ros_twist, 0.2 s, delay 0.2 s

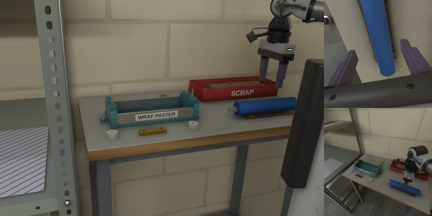R 656 11 116, 1 1 -100, 96 29 1, 70. Camera -228 385 350, 94 -4 -35, -3 -100 3

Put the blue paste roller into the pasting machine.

twist: {linear: {x: 0.003, y: -0.001, z: -0.145}, angular: {x: 0.00, y: 0.00, z: 0.00}}
gripper: {position: 0.070}
